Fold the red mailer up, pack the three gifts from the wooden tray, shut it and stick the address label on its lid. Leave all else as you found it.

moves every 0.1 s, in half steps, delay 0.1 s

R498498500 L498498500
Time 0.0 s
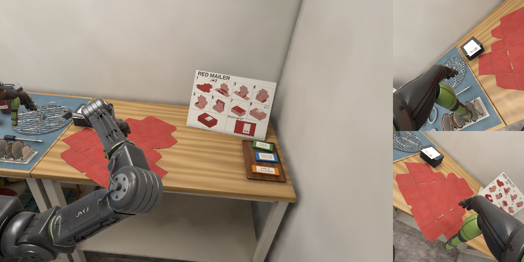C534 R436642428500600500508500600096t515488623i521606624m504606625r487607622l472604602e476601340 L340640464501600500492500400096t515512623i521394624m504394625r487393622l472396602e271623417

B499497500
B497489500
B494478500
B490468501
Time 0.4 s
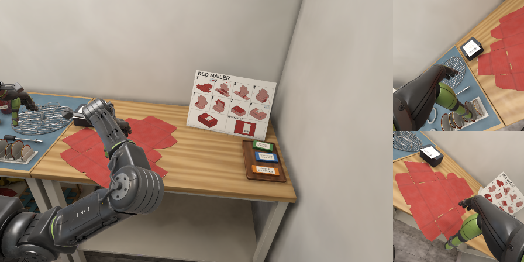C534 R438642428501600499508501600096t515488623i521606624m504606625r487607622l472604602e477601340 L341640464501600500493500400096t515512623i521394624m504394625r487393622l472396602e272623416

B487458501
B485450501
R503498496 L503498496 B484444501
B483441501
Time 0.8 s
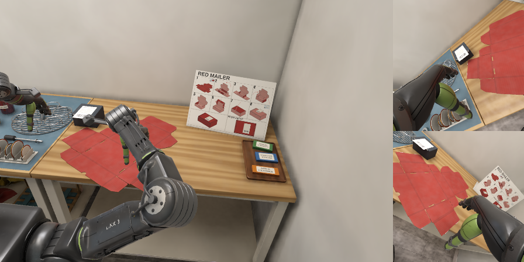C534 R457642420500600500507500600096t515488623i521606624m504606625r487607622l472604602e494601333 L361640456501600500493500400096t515512623i521394624m504394625r487393622l472396602e289623409

B482438501
B482437501
B482438501
B483442501
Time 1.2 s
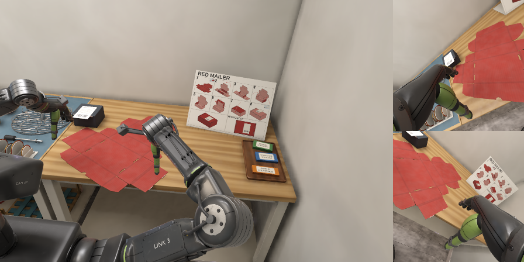C534 R483642411500600499507500600096t515488623i521606624m504606625r487607622l472604602e520601324 L387640446501600500493500400096t515512623i521394624m504394625r487393622l472396602e315623400

B484447501
B486454501
B489461500
B492471500
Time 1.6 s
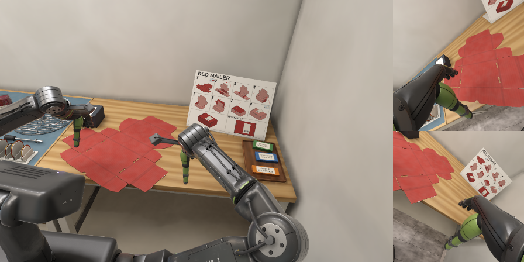C534 R505642402500600500507500600096t515488623i521606624m504606625r487607622l472604602e543600316 L409640438501600500493500400096t515512623i521394624m504394625r487393622l472396602e337623391

B494482500
B497492500
hold
hold
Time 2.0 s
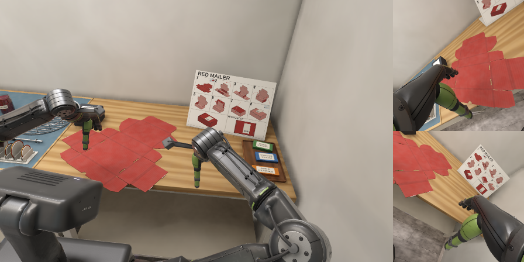C534 R512642400500600500507500600096t515488623i521606624m504606625r487607622l472604602e552600313 L415640435501600500493500400096t515512623i521394624m504394625r487393622l472396602e346623387

hold
hold
hold
hold
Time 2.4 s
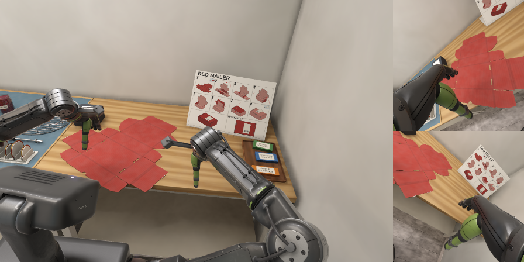C534 R512642400500600499507501600096t515488623i521606624m504606625r487607622l472604602e552601313 L415640436501600500493500400096t515512623i521394624m504394625r487393622l472396602e346623388

hold
hold
R498492500e500494500 L498492500e500494500
R498478498e500480500 L498478500e500480500
R498464498e500466500 L498464498e500466500
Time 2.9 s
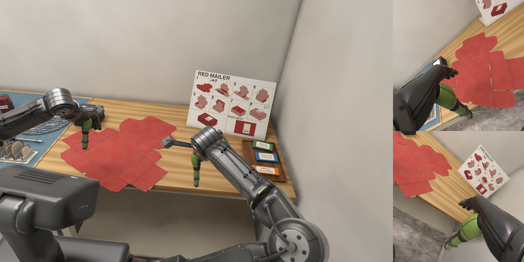C534 R512641400500600499507501600096t515488623i521606624m504606625r487607622l472604602e552600313 L415639436501600500493500400096t515512623i521394624m504394625r487393622l472396602e346623388

R498452500e498458500 L498454498e502456500
R498446500e498456500 L498448498e504454501
R498448498e498456500 L498448500e504456501
R498456498e500458500 L500456500e502458500
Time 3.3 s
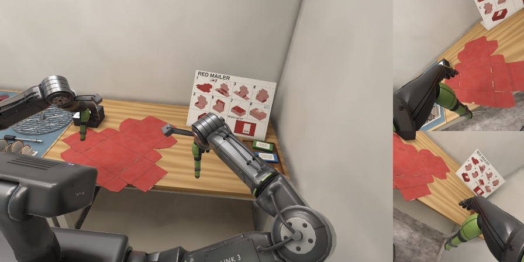C534 R512631400500600499507500600096t515488623i521606624m504606625r487607622l472604602e552592313 L415629436501600500493500400096t515512623i521394624m504394625r487393622l472396602e347614387

R498460500e500460500 L500460498e500460500
R498460500e500460500 L498460498e500460500
R498458498e500460500 L498458498e500460500
R498458498e500460500 L498458500e500460500
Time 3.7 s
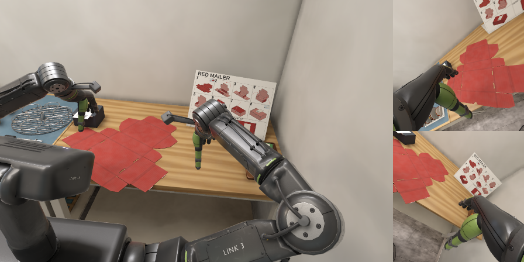C534 R512622400500600499507501600096t515488623i521606624m504606625r487607622l472604602e552583313 L415620436501600500493500400096t515512623i521394624m504394625r487393622l472396602e347605387

R498460498e500460500 L498460498e500460500
R500460500e500460500 L498462498e498462500
R498466500e502462500 L498468498e496464499
R498480498e504472501 L498480500e496476501
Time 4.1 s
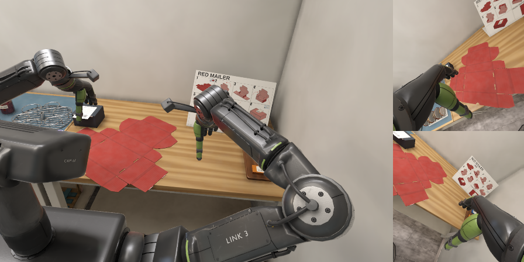C534 R512614400500600500507500600096t515488623i521606624m504606625r487607622l472604602e552574312 L415611436501600500493500400096t515512623i521394624m504394625r487393622l472396602e347596387

hold
hold
hold
hold
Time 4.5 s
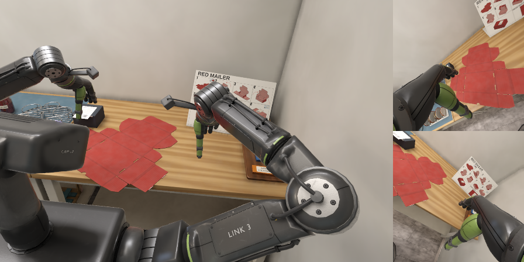C534 R512613400500600499507501600096t515488623i521606624m504606625r487607622l472604602e552570313 L415610436501600500493500400096t515512623i521394624m504394625r487393622l472396602e346593388

hold
Lt505497501i500497499m500499500
Lt534476501i501487494m500492499r500497499
Lt557446489i503478488m500478495r499488496l498496497
Lt553420469i505468477m500465486r497476488l494493495
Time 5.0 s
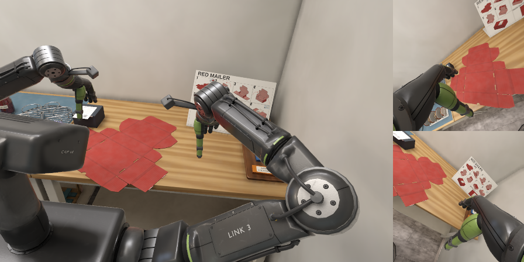C534 R512612400500600499507501600096t515488623i521606624m504606625r487607622l472604602e552571313 L415610436501600500493500400096t525507625i521390623m504392625r487393621l472396602e346593388

Lt515412454i505474479m500468484r496473484l491487489
Lt485433461i503485486m500480486r497481487l490484486
Lm500490491r498488490l494489489
Lt487488493i500497496m501493493r499491491
